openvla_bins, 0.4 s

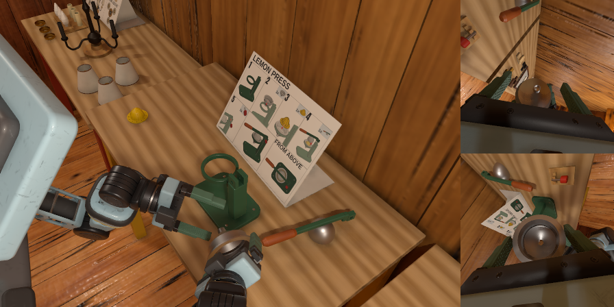R 5 203 756, 9 -18 98, -76 62 18, 103. L -39 143 818, 94 35 5, 30 -73 -61, 100. Base. Camera 927, 0 -69 -72

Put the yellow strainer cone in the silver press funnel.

127 120 104 128 128 128 216 112 78 126 180 135 142 231 128 128 128
